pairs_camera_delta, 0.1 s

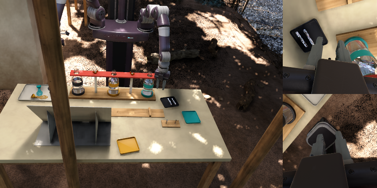R -578 -278 1586, -10 78 62, -85 -39 35, 24. L 131 -47 1557, -8 85 52, -94 -23 24, 30. Base. Camera 1071, 10 -78 -62

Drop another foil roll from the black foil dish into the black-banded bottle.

R: position x=+0 y=+0 z=+0 | L: position x=+33 y=+17 z=+22 rotation rx=+3.6 ry=-12.1 rz=-7.6 | base forward=+0 left=+0 turn_left=+0.0
